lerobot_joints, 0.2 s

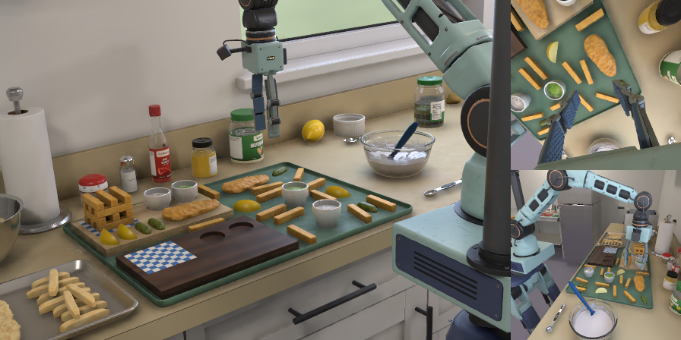R joints -4 44 0 64 0 72 -77, 643 45 151, -1 -1 -100, 99 -16 -1, 66. Torso joints 410. Base. Camera -625 803 541, 82 -47 -32, -51 -86 -6
{"j1.pos": -4.4, "j2.pos": 44.1, "j3.pos": -0.2, "j4.pos": 64.4, "j5.pos": -0.2, "j6.pos": 72.0, "j7.pos": -76.7, "grip.pos": 48, "t1.pos": 409.8, "forward.pos": 0.0, "left.pos": 0.0, "turn_left.pos": 0.0}

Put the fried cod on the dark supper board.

{"j1.pos": -4.6, "j2.pos": 49.6, "j3.pos": 2.0, "j4.pos": 59.7, "j5.pos": -1.9, "j6.pos": 71.2, "j7.pos": -83.9, "grip.pos": 48, "t1.pos": 409.8, "forward.pos": 0.0, "left.pos": 0.0, "turn_left.pos": 0.0}
